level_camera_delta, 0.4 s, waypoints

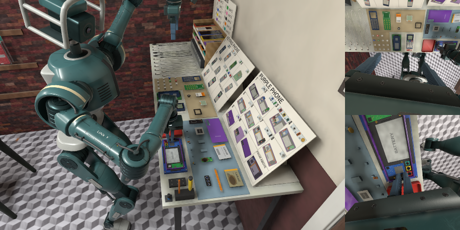R -25 740 698, 0 100 0, -99 0 -11, 7. L 3 375 1028, 0 100 0, -11 0 -99, 110. Base. Camera 776, -1 65 76, 100 2 0

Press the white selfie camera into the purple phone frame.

R500507499500500500498 L500500500 B500500500
